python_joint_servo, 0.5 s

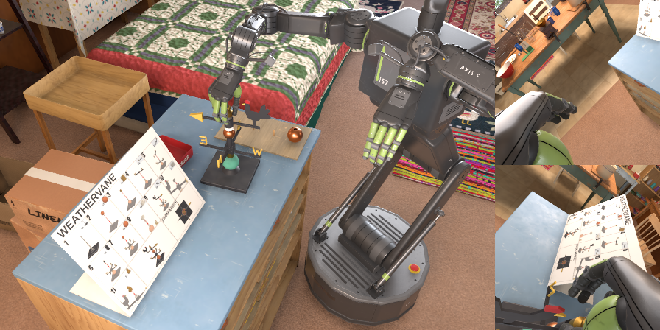R joints 77 62 -65 108 73 -70 26, 516 -254 257, 0 2 -100, 94 33 1, 33, tips 16 22 124, 24 70 126, 6 70 125, -10 40 65, -21 39 59. L joints 125 49 -88 128 89 -102 94, 383 179 389, 0 0 -100, -95 -31 0, 96, tips 15 12 123, 21 -106 124, 4 -106 125, -13 -107 122, -28 -104 102. Torso joints 427. Base. Camera 1077 639 1059, -42 -59 -69, -81 58 -1
right.servo_j([1.347, 1.078, -1.131, 1.883, 1.275, -1.230, 0.456])
right.gripper.move(0.033)
right.move_thumb(0.016, 0.022, 0.124)
right.move_index(0.024, 0.070, 0.126)
right.move_middle(0.006, 0.070, 0.125)
right.move_ring(-0.010, 0.040, 0.065)
right.move_little(-0.021, 0.039, 0.059)
left.servo_j([2.185, 0.854, -1.532, 2.239, 1.551, -1.786, 1.639])
left.gripper.move(0.096)
left.move_thumb(0.015, 0.012, 0.123)
left.move_index(0.021, -0.106, 0.124)
left.move_middle(0.004, -0.106, 0.125)
left.move_ring(-0.013, -0.107, 0.122)
left.move_little(-0.028, -0.104, 0.102)
torso.move(0.427)
base.move(0.000, 0.000, 0.000)

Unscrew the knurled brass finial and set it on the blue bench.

right.servo_j([1.334, 1.112, -1.115, 1.811, 1.314, -1.206, 0.358])
right.gripper.move(0.031)
right.move_thumb(0.013, 0.024, 0.124)
right.move_index(0.024, 0.071, 0.126)
right.move_middle(0.006, 0.071, 0.125)
right.move_ring(-0.010, 0.040, 0.066)
left.servo_j([2.183, 0.853, -1.533, 2.236, 1.549, -1.784, 1.637])
